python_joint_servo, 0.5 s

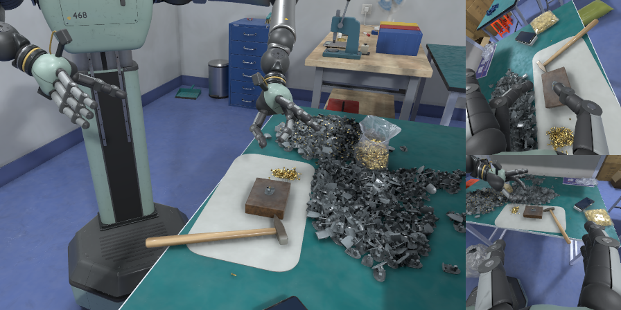R joints 23 37 -15 134 -71 -23 164, 495 -49 252, 49 72 -49, 85 -53 7, 126, tips 0 -75 145, 23 74 147, 0 74 147, -23 74 147. L joints 66 81 -91 116 -11 -11 135, 595 301 149, 73 -40 -56, -68 -56 -48, 33, tips 0 27 145, 23 -102 129, 0 -25 147, -23 -102 129. Torso joints 696. Camera 1235 -85 501, -81 36 -47, 40 92 1
right.servo_j([0.407, 0.651, -0.253, 2.343, -1.235, -0.404, 2.857])
right.gripper.move(0.126)
right.move_thumb(0.000, -0.075, 0.145)
right.move_index(0.023, 0.074, 0.147)
right.move_middle(0.000, 0.074, 0.147)
right.move_ring(-0.023, 0.074, 0.147)
left.servo_j([1.160, 1.410, -1.597, 2.024, -0.199, -0.188, 2.356])
left.gripper.move(0.033)
left.move_thumb(0.000, 0.027, 0.145)
left.move_index(0.023, -0.102, 0.129)
left.move_middle(0.000, -0.025, 0.147)
left.move_ring(-0.023, -0.102, 0.129)
torso.move(0.696)

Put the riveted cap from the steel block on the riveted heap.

right.servo_j([0.411, 0.652, -0.253, 2.345, -1.237, -0.403, 2.863])
left.servo_j([1.150, 1.261, -1.657, 1.902, -0.154, -0.244, 2.946])
left.gripper.move(0.034)
left.move_index(0.023, -0.103, 0.129)
left.move_ring(-0.023, -0.103, 0.129)
torso.move(0.695)
